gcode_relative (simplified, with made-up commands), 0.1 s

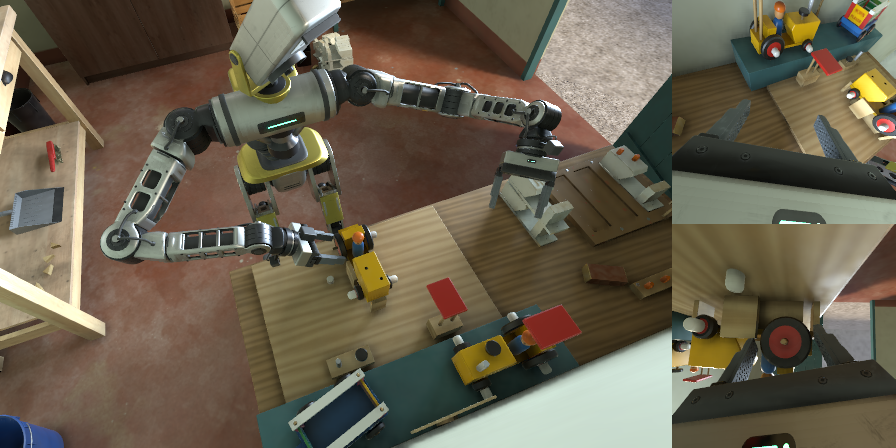R 370 31 88, 13 82 -56, -97 -2 -24, 78. L 493 436 218, 62 -48 -62, -61 -79 0, 90. Base. Camera 809 -86 918, -52 15 -84, 34 94 -5

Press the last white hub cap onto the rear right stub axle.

T1 G91 G1 X1.1 Y-7.7 Z2.4 A-1.5 B-3.4 C2.1 S78.4
